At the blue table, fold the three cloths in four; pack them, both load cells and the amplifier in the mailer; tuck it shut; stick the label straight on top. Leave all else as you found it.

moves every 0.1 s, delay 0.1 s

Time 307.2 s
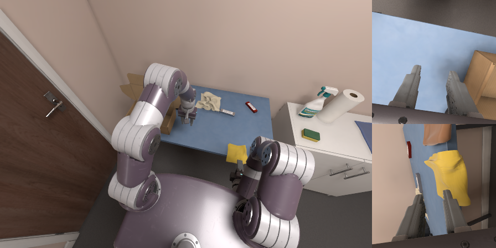C555 R575700321528536589495593464030e573625306 L501675372500600500403500524041e484566329

hold
R500498500 L500498499
hold
hold
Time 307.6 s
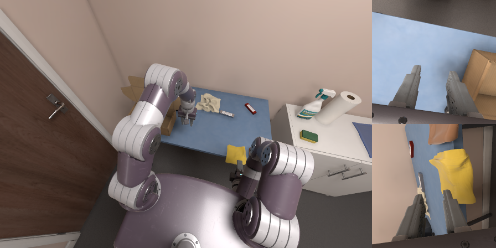C555 R575701321527536589495593464030e573624306 L501676371499600500403500524041e484565330

R499499499
R500499504500501502505 L500500499
R501498520500503509500e490481506 L501502500e501501500
R502497533500504515500e489469510 L503504500e501502500
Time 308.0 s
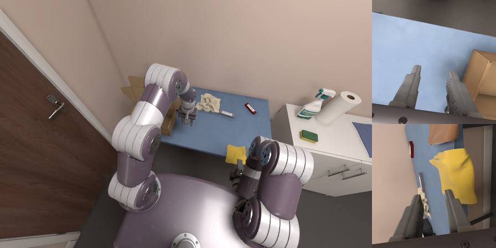C555 R576701323527537589492593464035e573624306 L501676372499600500403499524041e484565330

R501495534499505517500 L504505500500500499500
R500495527496505518500 L504506500
R498495519494506517500 L504505499
R497496514493506517503 L504505499
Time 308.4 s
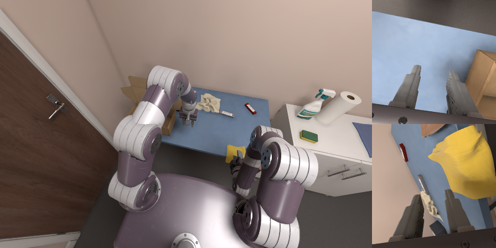C555 R576699336524546586467587463035e570611310 L503679372500600500403500524041e485568330

R496496512493506516500 L504505500
R496495511492507516500 L504505500
R496495511492508515500 L504505500
R496496512492508515500 L503505499
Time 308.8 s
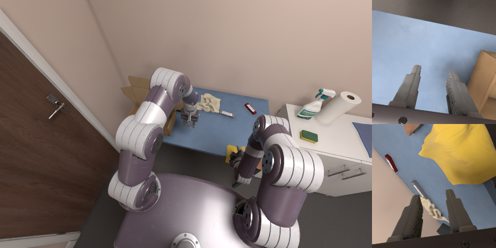C555 R574698341519559578444572459038e568599312 L505681372500600500403500524041e486570331

R496496512491508515500 L504505499
R496496511491509514500 L504505500
R496495511491510513500 L504505500
R496495511491510513500 L504505500
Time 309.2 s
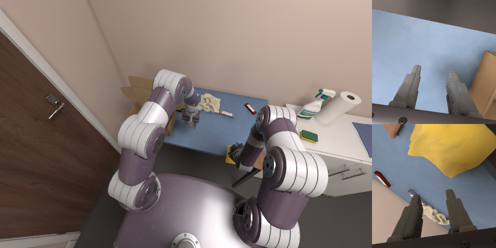C555 R573697346515572568426553460038e566588313 L506684372500600500403500524041e488572332

R496496510489510512500 L504505499
R496497508488510511500 L504505499
R495498507488510511500 L504505500
R495498506488510510500 L504505500
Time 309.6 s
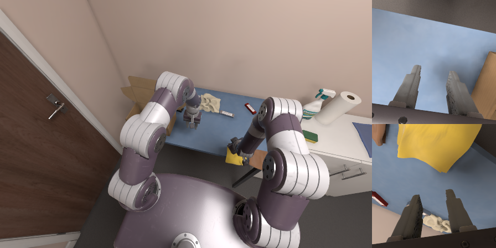C555 R571695351510584554412533465038e564579313 L508686372500600500403500524041e489574333

R495498506487511509500 L504505500
R495498505487511508500 L504505499
R495498505487511508500 L504505500
R495498505486512507503 L504505500
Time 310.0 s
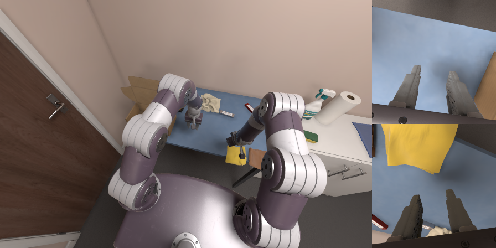C555 R569695353506593537404516475038e563575313 L510689373500600500403500524041e491576334

R495498506486512506500 L504505500
R494498506486512505500 L503505500
R494499506486512504500 L503505500
R492499506487513504500 L504505500
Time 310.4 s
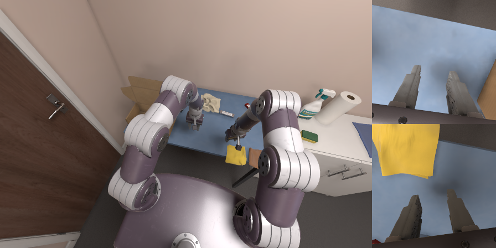C555 R567694356502599516401504491041e562575316 L512691373500600500403500524041e492579334

R485498508491515503500 L504505499
R477499510494517502500 L504505499
R473499511495518501500 L504505500
R476499511496516501500 L503505500
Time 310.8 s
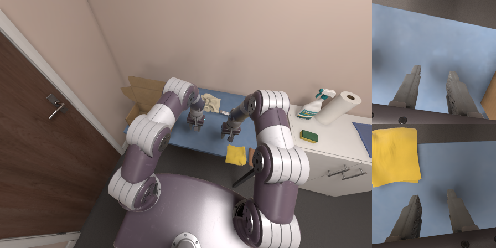C555 R560694360501600503401500513041e558578319 L513694373500600500403500524041e493581335

R486499506498509501500
hold
R499500499500500500500
R500499499
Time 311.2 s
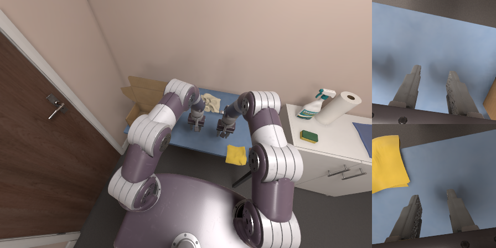C555 R555694363500600500403500525041e554581321 L514695373500600500403500524041e494583335

hold
R500499499 L500499499500501500500
L500499499
B504501500
B514502500
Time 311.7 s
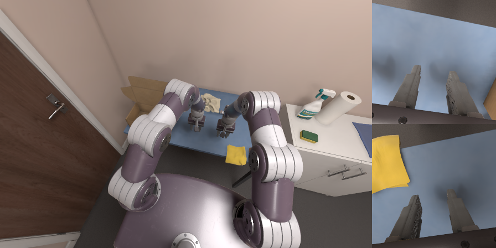C555 R555694363500600500403500525041e554581321 L514695373500600500403500525041e494583335

B527503500
B538504500
B547506500
B554507500
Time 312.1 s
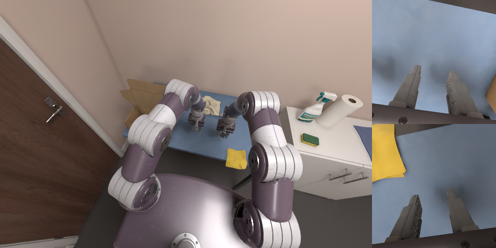C555 R556694364500600500403500525041e555581323 L514695374500600500403500525041e495583337

B557507500
B556507500
B552507500
B545506500
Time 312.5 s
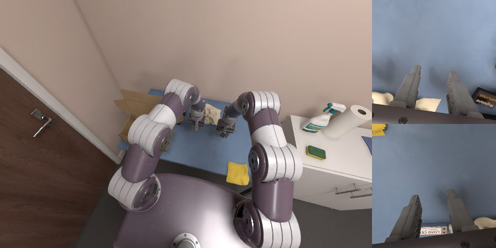C556 R555694363500600500403500525041e554581321 L514695373500600500403500525041e494583334

B535504500
B523503500
B511501500
hold
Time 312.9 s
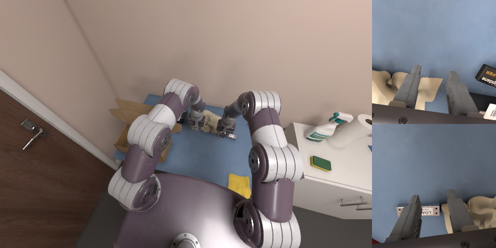C556 R555695361500600500403500525041e554580319 L514695372500600500403500525041e494582333

hold
hold
hold
hold
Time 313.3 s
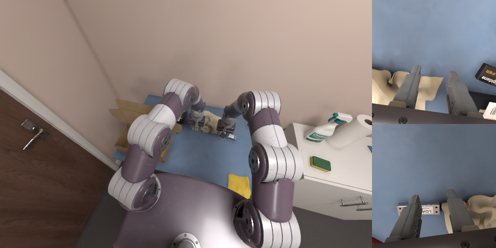C555 R555694363500600500403500525041e554581322 L514695373500600500403500525041e494582336

hold
hold
hold
B503500500
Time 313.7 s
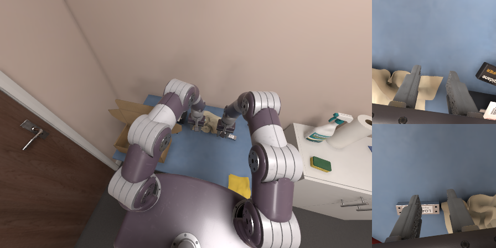C555 R555694363500600500403500525041e554581321 L514695373500600500403500525041e494583335

B512500500
B526500500
B539500500
B548500501
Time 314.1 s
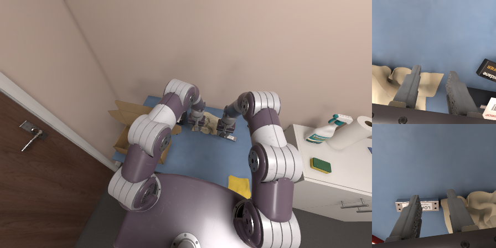C555 R556694364500600501403500525041e555581324 L515694375500600500403500525041e495583338

B550500501
B547500501
B538500500
B526500500
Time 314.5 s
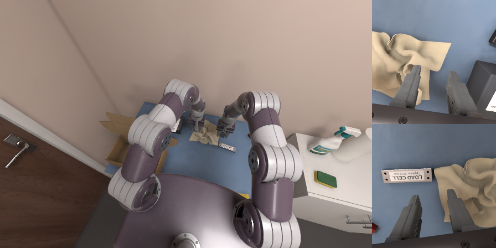C556 R555695362500600499403500525041e554581320 L514696373500600499403500525041e494583333

B511500500
hold
L499498497
hold
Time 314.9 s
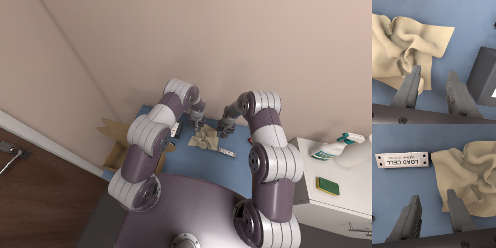C556 R555694361500600500403500525041e554580320 L514695372500600500403500525041e494582333

hold
hold
hold
hold
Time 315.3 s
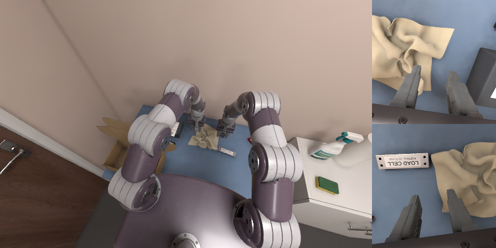C555 R555694363500600500403500525041e554581321 L514695373500600500403500525041e494583335

hold
R499501506 L502501507
R499504515 L504504517
R499506519 L505506521
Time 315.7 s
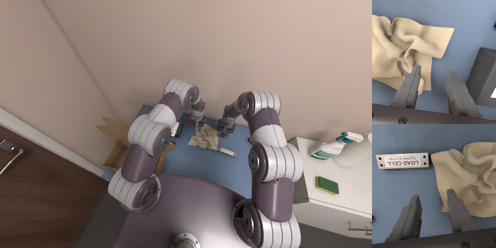C555 R555694363500600500403500525041e554582322 L514695374500600500403500525041e494583336

R499506519 L505505521
R499505517 L504504519
R499504515 L504503518501500500500
R499502509 L502502511
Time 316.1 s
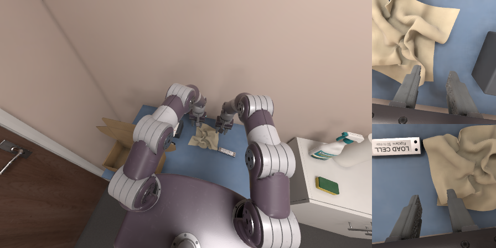C555 R555697371500600500403500525041e554588324 L517698383500600499403500525041e495591339

hold
hold
hold
R500502503 L500501500501508500500
